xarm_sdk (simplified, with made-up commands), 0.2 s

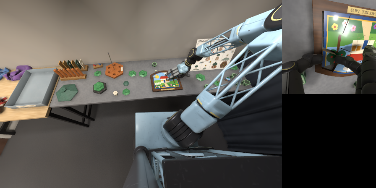R 573 -170 36, -3 23 -97, -7 97 23, 30, tips 0 -28 158, 30 106 172, 0 25 160, -30 100 174. Base. Head -2 63. Camera 3 201 804, 45 -1 -89, -3 -100 0
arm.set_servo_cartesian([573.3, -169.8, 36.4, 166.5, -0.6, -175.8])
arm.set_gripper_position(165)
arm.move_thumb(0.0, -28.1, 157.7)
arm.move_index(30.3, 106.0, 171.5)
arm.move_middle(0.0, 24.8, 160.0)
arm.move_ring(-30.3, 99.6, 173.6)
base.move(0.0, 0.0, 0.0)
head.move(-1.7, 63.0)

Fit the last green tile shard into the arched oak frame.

arm.set_servo_cartesian([573.4, -169.0, 32.4, 166.5, -0.6, -175.8])
arm.set_gripper_position(82)
arm.move_thumb(0.0, -25.1, 156.6)
arm.move_index(30.3, 110.8, 168.0)
arm.move_middle(0.0, 18.9, 157.2)
arm.move_ring(-30.3, 100.4, 173.7)
head.move(-1.6, 63.0)
